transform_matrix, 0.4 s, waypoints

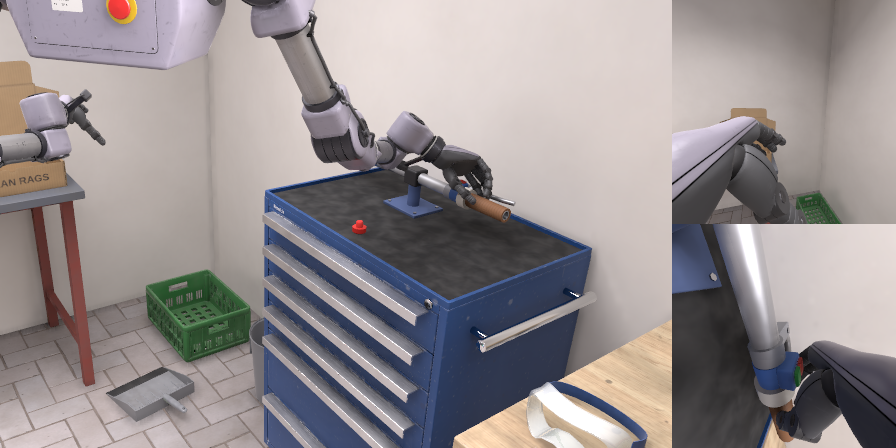R 475 -580 91, -48 -56 -68, 76 -65 -1, 26, tips 6 30 123, 23 71 126, 5 70 126, -12 58 121, -31 61 109. L 361 318 196, 71 -20 -67, -55 -75 -36, 96, tips 15 12 123, 26 -105 124, 5 -106 125, -16 -106 122, -40 -102 103. Base. Camera -979 -575 638, 89 20 -40, 23 -97 5
right matrix: 0.434 0.764 -0.478 0.475 0.520 -0.646 -0.559 -0.580 -0.736 -0.006 -0.677 0.091; gripper: 0.026; thumb: 0.006 0.030 0.123; index: 0.023 0.071 0.126; middle: 0.005 0.070 0.126; ring: -0.012 0.058 0.121; little: -0.031 0.061 0.109
left matrix: 0.438 -0.548 0.713 0.361 -0.626 -0.755 -0.195 0.318 0.645 -0.361 -0.673 0.196; gripper: 0.096; thumb: 0.015 0.012 0.123; index: 0.026 -0.105 0.124; middle: 0.005 -0.106 0.125; ring: -0.016 -0.106 0.122; little: -0.040 -0.102 0.103
base: 0.000 0.000 0.000

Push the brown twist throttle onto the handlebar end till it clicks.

right matrix: 0.433 0.764 -0.478 0.474 0.520 -0.645 -0.559 -0.581 -0.736 -0.006 -0.677 0.091; gripper: 0.036; thumb: 0.009 0.021 0.123; index: 0.024 0.076 0.125; middle: 0.005 0.077 0.125; ring: -0.013 0.069 0.121; little: -0.033 0.070 0.109
